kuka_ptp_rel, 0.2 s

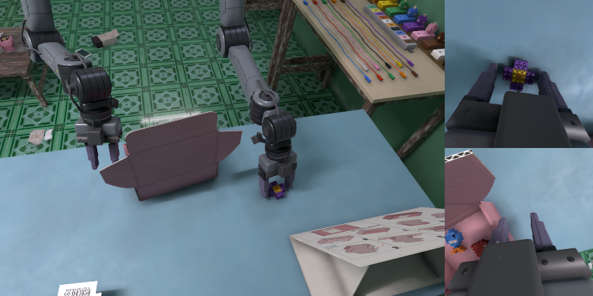R joints 7 12 -27 108 -4 -92 38, 489 -137 123, 37 -7 -93, -11 -99 4, 40. L joints 14 2 5 78 7 -73 1, 575 324 19, 32 8 -94, 23 -97 0, 73. Torso joints 495. Base. Camera 948 48 748, -59 16 -79, 18 98 6

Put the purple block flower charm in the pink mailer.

L: PTP_REL {A1 0.01, A2 0.01, A3 0.00, A4 -0.02, A5 0.01, A6 0.05, A7 0.01}
L: GRIP(69.9)
